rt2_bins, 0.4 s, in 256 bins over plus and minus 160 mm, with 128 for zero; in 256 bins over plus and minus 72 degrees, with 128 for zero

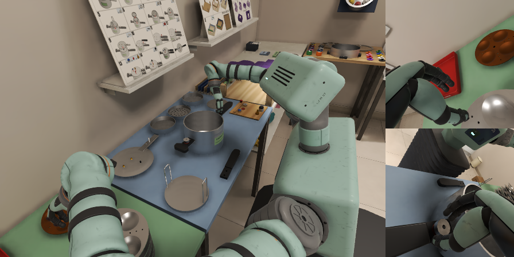R 513 -408 121, 0 1 -100, -57 82 1, 35, tips 13 15 105, 20 63 105, 6 63 105. L 539 387 217, 0 0 -100, -91 -42 0, 44, tips 12 -11 105, 17 -67 105, 3 -68 105. Base. Camera 115 512 685, 43 -71 -56, -87 -49 -5

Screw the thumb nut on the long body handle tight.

0 129 129 132 128 128 212 140 128 128 128 128 128 128 128 128 128 128 129 128 128 128 128 116 128 128 128 128 128 128 128 128 128 128 128 128
